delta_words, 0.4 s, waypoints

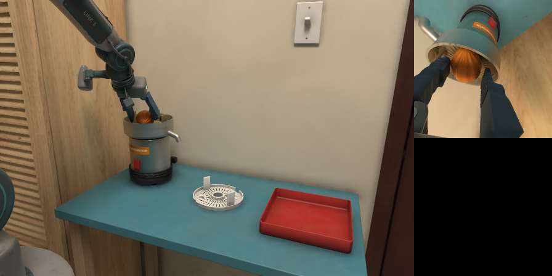R -233 210 964, 0 80 60, -100 1 0, 63. Camera 439, 0 28 96, 100 0 0

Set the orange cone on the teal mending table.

R down 7 away 5 tipaway 0 close 40
